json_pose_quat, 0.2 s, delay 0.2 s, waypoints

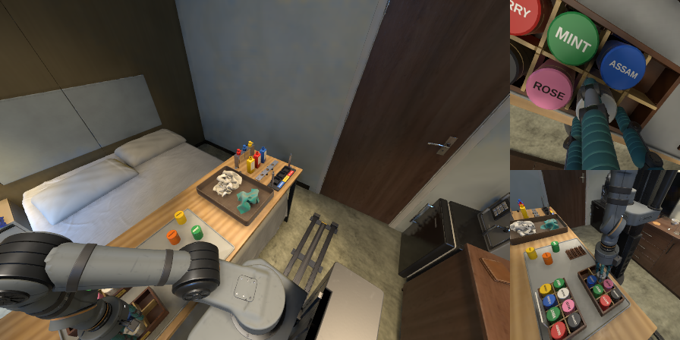R 402 292 82, 0 0 -100, 95 -32 0, 50. Base. Camera -9 101 909, 46 -61 -65, -79 -61 0
{"arm": {"position": [0.402, 0.292, 0.082], "rotation": [0.001, -0.813, -0.583, 0.001], "gripper": 0.050}, "base": [0.000, 0.000, 0.000]}

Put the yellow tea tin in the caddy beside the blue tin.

{"arm": {"position": [0.402, 0.292, 0.080], "rotation": [0.000, -0.813, -0.583, 0.000], "gripper": 0.061}}
